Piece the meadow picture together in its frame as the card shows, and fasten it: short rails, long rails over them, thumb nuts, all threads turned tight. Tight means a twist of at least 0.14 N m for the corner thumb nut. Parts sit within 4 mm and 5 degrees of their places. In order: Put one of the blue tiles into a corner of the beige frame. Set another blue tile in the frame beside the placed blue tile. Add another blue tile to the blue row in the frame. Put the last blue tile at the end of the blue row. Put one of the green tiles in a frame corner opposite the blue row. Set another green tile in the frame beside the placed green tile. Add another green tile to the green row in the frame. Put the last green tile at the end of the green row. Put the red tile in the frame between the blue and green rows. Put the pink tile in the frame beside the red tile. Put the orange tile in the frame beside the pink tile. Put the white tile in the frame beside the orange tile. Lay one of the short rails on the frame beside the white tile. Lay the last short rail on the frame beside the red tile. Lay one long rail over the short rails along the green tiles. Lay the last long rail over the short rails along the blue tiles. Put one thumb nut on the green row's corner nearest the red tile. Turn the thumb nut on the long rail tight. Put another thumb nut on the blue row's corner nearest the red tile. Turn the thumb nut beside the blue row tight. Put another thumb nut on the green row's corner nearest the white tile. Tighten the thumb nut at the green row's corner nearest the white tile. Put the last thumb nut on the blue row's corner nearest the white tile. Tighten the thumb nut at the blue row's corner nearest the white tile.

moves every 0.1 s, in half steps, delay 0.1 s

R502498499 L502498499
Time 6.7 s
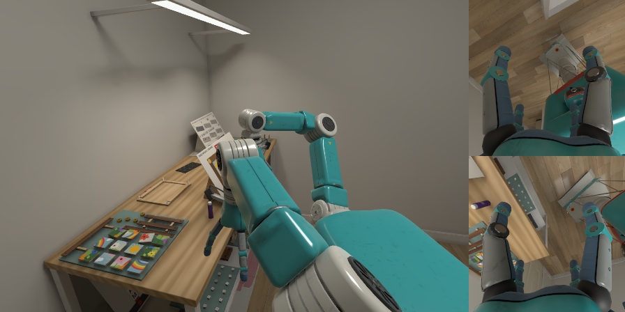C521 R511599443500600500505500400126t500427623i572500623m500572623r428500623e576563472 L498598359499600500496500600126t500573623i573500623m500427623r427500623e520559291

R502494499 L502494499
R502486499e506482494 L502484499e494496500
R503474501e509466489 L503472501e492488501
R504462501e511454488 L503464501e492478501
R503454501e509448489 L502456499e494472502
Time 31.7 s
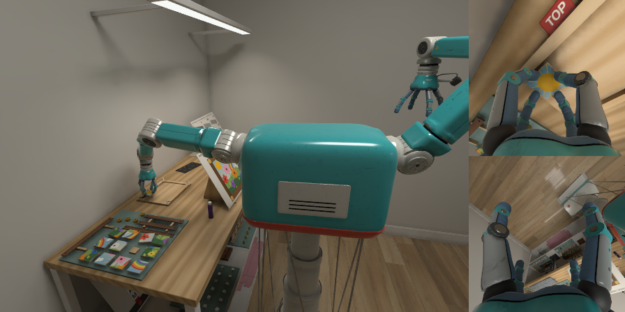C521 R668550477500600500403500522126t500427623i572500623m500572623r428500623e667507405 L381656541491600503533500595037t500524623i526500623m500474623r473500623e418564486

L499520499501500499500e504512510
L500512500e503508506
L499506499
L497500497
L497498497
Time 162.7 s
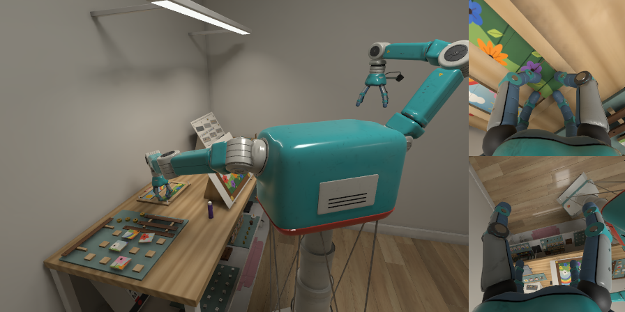C521 R652550528500600500402500478126t500427623i572500623m500572623r428500623e682508463 L403660532510600500594491467037t500524622i521500621m500474622r477500622e435592471

Lt500502500i504500501m500501500r497500501
Lt500505501i508500502m500497501r493500502
Lt500507501i509500502m500495501r492500501
hold
Lt500503500
Lr498500500
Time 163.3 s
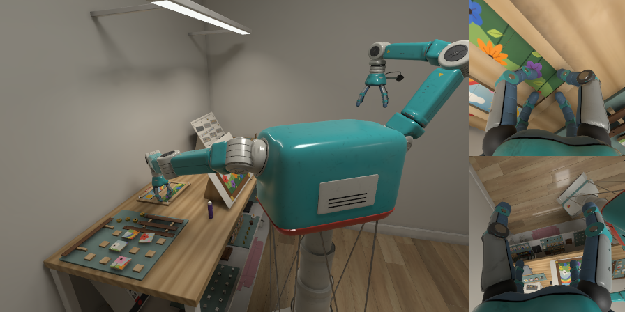C521 R652550528500600500402500478126t500427623i572500623m500572623r428500623e682508463 L404660532510600500594491467046t500530623i529500623m500471623r471500623e435592471

Li501500500
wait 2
L501472497
L501444496
L499414484501496502500
L502400466501492502500
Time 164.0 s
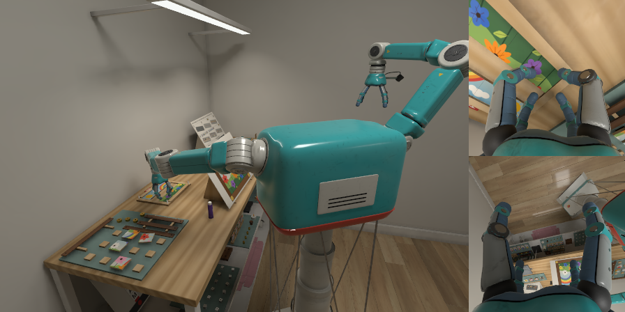C521 R652550528500600500402500478126t500427623i572500623m500572623r428500623e682508463 L404654531510600500594491467048t500531623i531500623m500469623r469500623e433589469

L503412432499490503500
L504434402499488503500
L504462381499484503500e468454374
L504484375499484503500
L505494372499484504500
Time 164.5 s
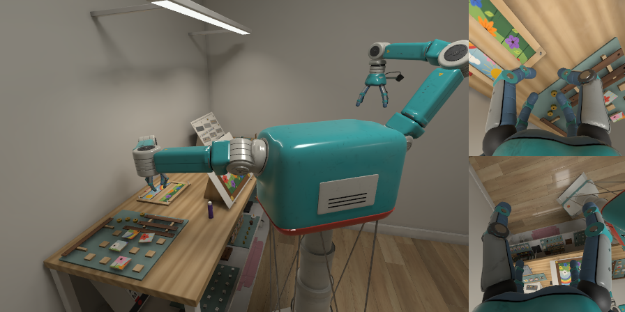C521 R652550528500600500402500478126t500427623i572500623m500572623r428500623e682508463 L404635511507600500597494477048t500531623i531500623m500469623r469500623e423576442

L507496372497482505500
L507498372499482503500
L506500374499484503500
L504504375499484503500
L503514379499486503500
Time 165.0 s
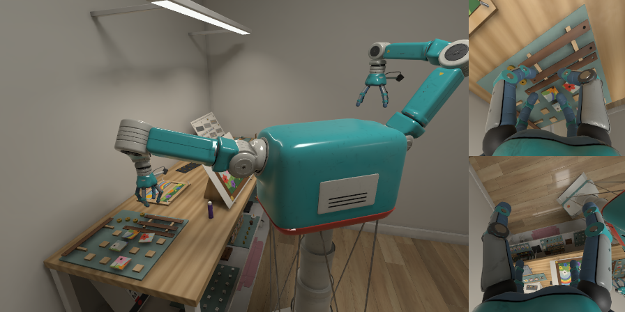C521 R652550528500600500402500478126t500427623i572500623m500572623r428500623e682507463 L405636477502600500600498493048t500531623i531500623m500469623r469500623e428546418

L502538396499488504500
L501564420501490502500
L500566454500494500500
L499554484
L499530498
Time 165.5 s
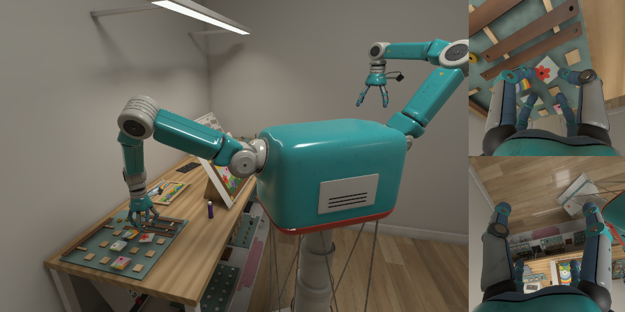C521 R652550528500600500402500478126t500427623i572500623m500572623r428500623e682507463 L406648453500600500600500504048t500531623i531500623m500469623r469500623e432536418

hold
hold
hold
hold
hold
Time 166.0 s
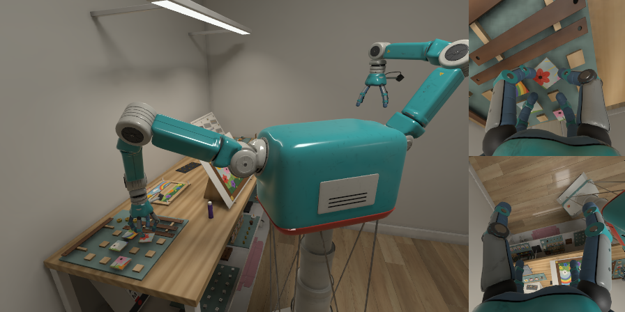C521 R652550528500600500402500478126t500427623i572500623m500572623r428500623e682507463 L406652452500600500600500504048t500531623i531500623m500469623r469500623e431539418

hold
L500516500500502500500
L498532501500504500500
L498536501
L497528499
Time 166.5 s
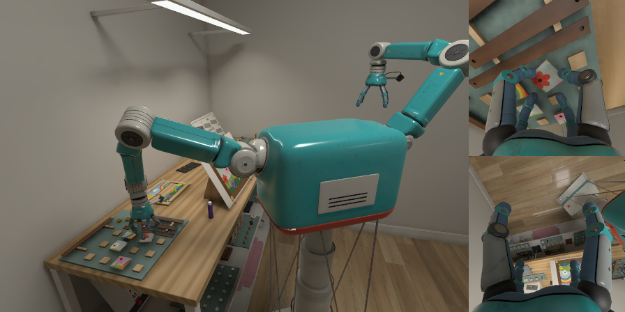C521 R652550528500600500402500478126t500427623i572500623m500572623r428500623e682507462 L406655453500600500600500502048t500531623i531500623m500469623r469500623e429543417

L501514497
hold
L500498500
hold
hold
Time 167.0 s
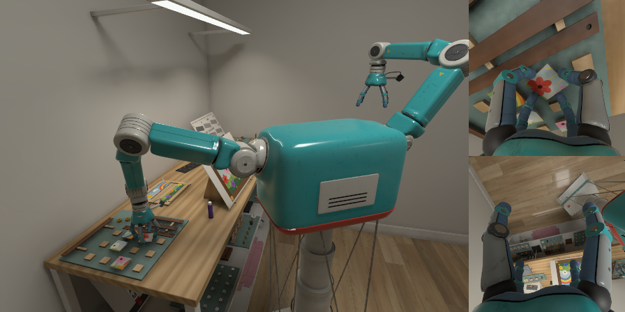C521 R652550528500600500402500478126t500427623i572500623m500572623r428500623e682507463 L406659453500600500600500502048t500531623i531500623m500469623r469500623e428547417

hold
Lt500495500i495500500m500505500r504500500
hold
Lt500498500m500505500r504500500
Lt500498499i497500499m500504499r503500499
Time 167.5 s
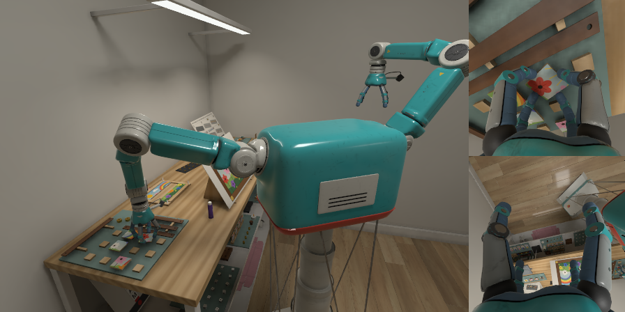C521 R652550528500600500402500478126t500427623i572500623m500572623r428500623e682507463 L406659453500600500600500502045t500529623i529500623m500471624r470500623e428547417

Lt500494498i492500497m500509497r508500498
hold
Lt500494498i492500497m500509497r508500498
Lt500496499i492500498m500508498r508500498
Lm500509497r509500497
